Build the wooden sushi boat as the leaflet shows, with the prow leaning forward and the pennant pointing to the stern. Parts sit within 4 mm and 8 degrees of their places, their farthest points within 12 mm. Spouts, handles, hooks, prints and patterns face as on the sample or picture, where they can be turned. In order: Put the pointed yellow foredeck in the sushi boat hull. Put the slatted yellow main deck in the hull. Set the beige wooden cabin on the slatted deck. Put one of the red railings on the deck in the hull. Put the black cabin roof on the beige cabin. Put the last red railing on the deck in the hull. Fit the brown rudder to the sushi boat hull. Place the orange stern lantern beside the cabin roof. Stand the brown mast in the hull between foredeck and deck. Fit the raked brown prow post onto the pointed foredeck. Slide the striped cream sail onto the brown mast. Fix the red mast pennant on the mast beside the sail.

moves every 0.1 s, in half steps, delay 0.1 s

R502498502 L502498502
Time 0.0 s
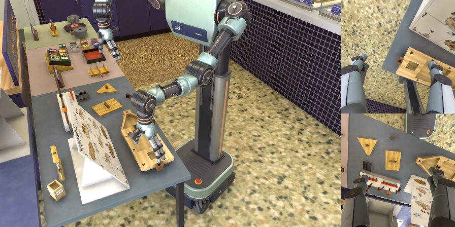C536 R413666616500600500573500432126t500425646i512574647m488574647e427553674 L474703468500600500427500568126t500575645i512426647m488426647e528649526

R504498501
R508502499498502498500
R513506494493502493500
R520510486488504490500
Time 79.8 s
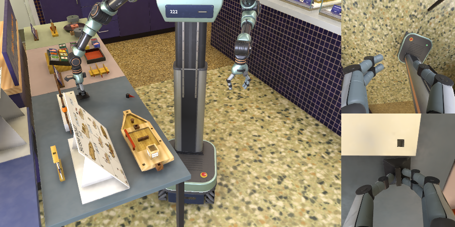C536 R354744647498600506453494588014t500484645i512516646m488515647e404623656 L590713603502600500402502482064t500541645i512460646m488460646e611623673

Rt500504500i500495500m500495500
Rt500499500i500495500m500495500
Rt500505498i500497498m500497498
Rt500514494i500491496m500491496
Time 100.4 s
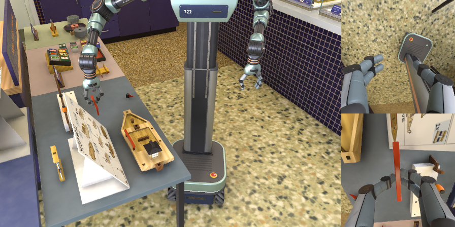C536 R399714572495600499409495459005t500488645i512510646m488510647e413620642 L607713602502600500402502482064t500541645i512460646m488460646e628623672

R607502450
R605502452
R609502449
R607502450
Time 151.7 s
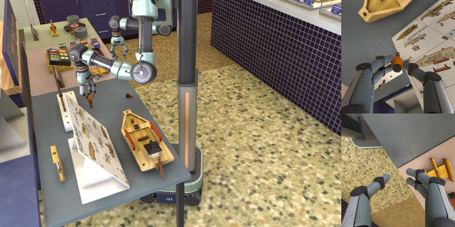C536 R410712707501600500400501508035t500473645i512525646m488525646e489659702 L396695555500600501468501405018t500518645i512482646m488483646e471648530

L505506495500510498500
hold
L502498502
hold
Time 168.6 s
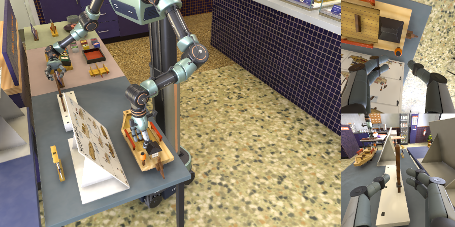C536 R327707631532520407406499467035t500473645i512525646m488525646e371646692 L465705482499600501556502417041t500530646i512471646m488472646e523634536

R502500502
R500498502500500500500
hold
hold
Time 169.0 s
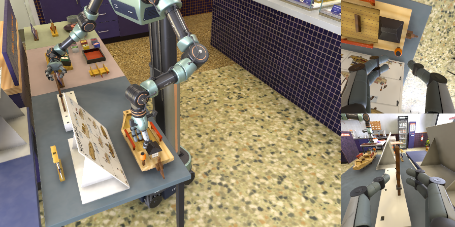C536 R327707631532517407405499468035t500473645i512525646m488525646e370646691 L465705482499600501556502417041t500530646i512471646m488472646e523634536

R505500495
R509502484
R515506471502500500500
R517508458
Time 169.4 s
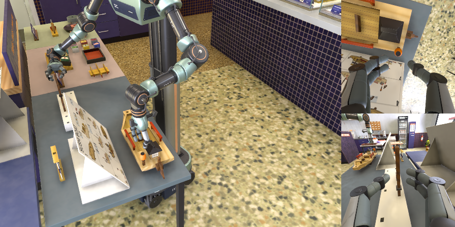C536 R328707629532517407405499468035t500473645i512525646m488525646e371647690 L465705482499600501556502417041t500530646i512471646m488472646e523634536

R518506456
R515504461t500504500i500497500m500497500
R513504471t500505499i500496499m500497499
R508502480t500503500i500497500m500498500
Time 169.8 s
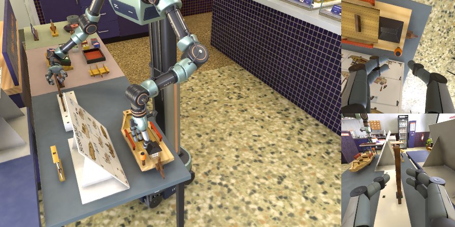C536 R331709620532518407405499468032t500475645i512524646m488524646e374649687 L465705482499600501556502417041t500530646i512471646m488472646e523634536

Rt500505498i500496499m500496499
R502500500t500512496i500491498m500491498
Rt500501500i500499500m500499500
Rt500505499i500496499m500496499
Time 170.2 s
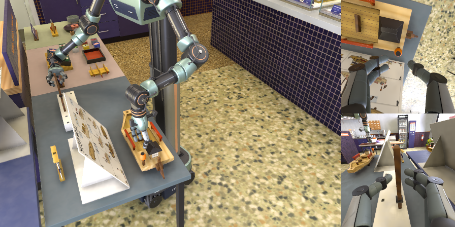C536 R332710618532518407405499468018t500483643i512518645m488519645e374649687 L465705482499600501556502417041t500530646i512471646m488472646e523634536

Rt500499503i500499502m500499502
hold
Rt500501502i500498501m500498501
Rt500503500i500496500m500496500
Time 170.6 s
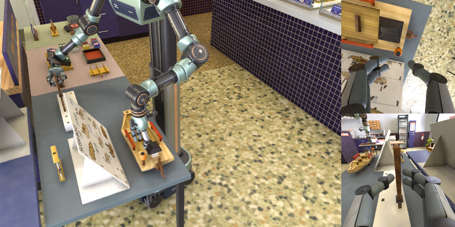C536 R332710618532518407405499468017t500483645i512517647m488517647e374649687 L465705482499600501556502417041t500530646i512471646m488472646e523634536

Rt500505500i500495500m500495500
Rt500505500i500495500m500495500
Rt500504500i500495500m500495500
Rt500499500i500499500m500498500
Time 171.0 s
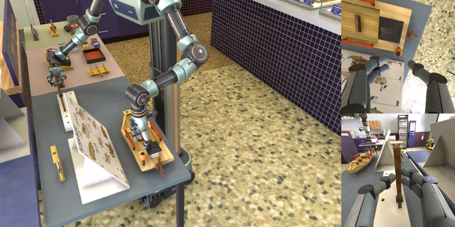C536 R332710618532518407405499468009t500487646i512513647m488513647e374649687 L465705482499600501556502417041t500530646i512471646m488472646e523634536

Rt500509496i500493497m500493497
Rt500518491i500487494m500487494
Rt500525486i500482491m500483491
Rt500523488m500483492
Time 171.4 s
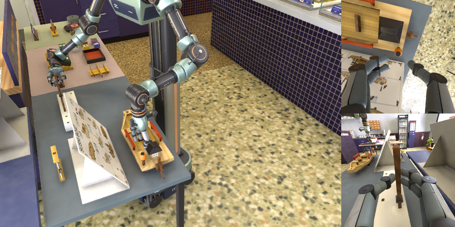C536 R332710618532518407405499468006t500488645i512511646m488511646e374649687 L465705482499600501556502417041t500530646i512471646m488472646e523634536

Ri500482492
hold
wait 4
R502496502
hold
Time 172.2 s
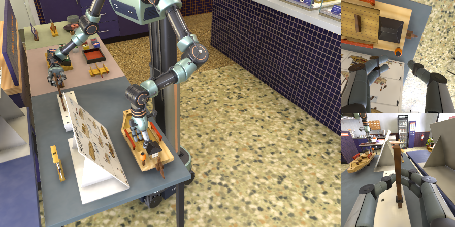C536 R332709618532518407405499468005t500489644i512511646m488511646e374649687 L465705482499600501556502417041t500530646i512471646m488472646e523634536

hold
hold
R501490504
R500478502
R502464502
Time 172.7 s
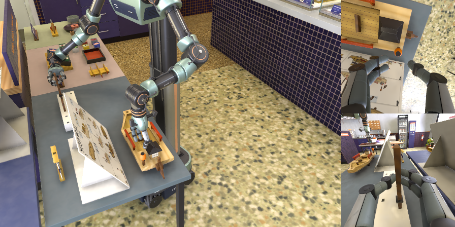C536 R332708618532518407405499468005t500489644i512511646m488511646e376650689 L465705482499600501556502417041t500530646i512471646m488472646e523634536

R506456501
R520456496
R537462491
R564468482
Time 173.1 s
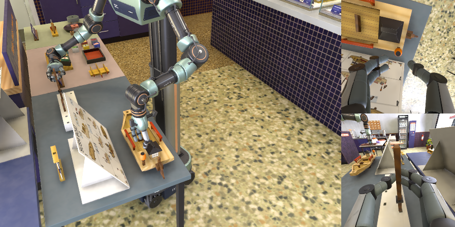C536 R335700617532518407405499468005t500489644i512511646m488511646e382651698 L465705482499600501556502417041t500530646i512471646m488472646e523634536

R587474476
R602480471
R604484470
R593490475
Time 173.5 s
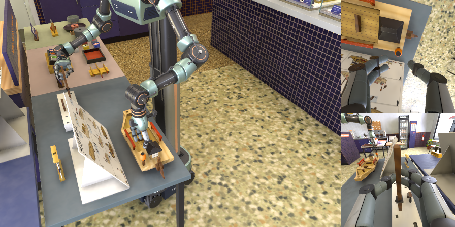C536 R353695612532518407405499468005t500489644i512511646m488511646e398653706 L465705482499600501556502417041t500530646i512471646m488472646e523634536

R574500480
R548508487
R525512493
R510508500
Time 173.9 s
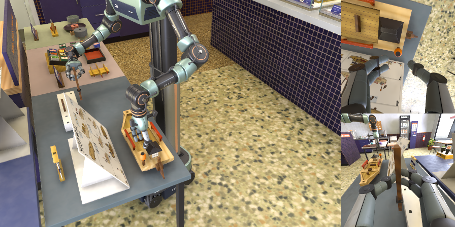C536 R366696608531518407405499468005t500489644i512511646m488511646e407655705 L466705482498600501556502417041t500530646i512471646m488472646e523635536

R504504501500498500500
hold
hold
hold
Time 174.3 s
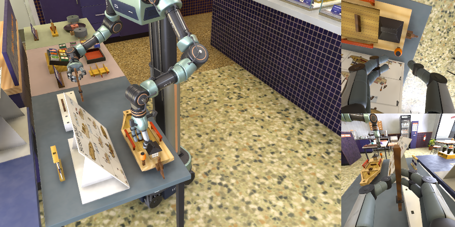C536 R367697607532518407406499467005t500489644i512511646m488511646e407655705 L465705482499600501556502417041t500530646i512471646m488472646e523635536

B499506500
B497517500
B495530500
B494541500
